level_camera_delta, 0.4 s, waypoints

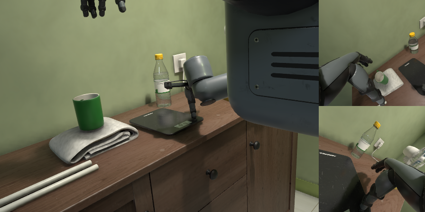R 85 292 910, 2 95 33, 6 -33 94, 96, tips 17 -13 122, 29 106 123, 6 107 125, -18 107 121. L -125 -41 734, 0 100 0, 66 0 -75, 96, tips 17 13 122, 29 -106 123, 6 -107 125, -18 -107 121. Camera 342, -3 30 95, 99 11 0

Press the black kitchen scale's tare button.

R501495500500503501500t500501501i500496502m500499500r500498500 L500500500
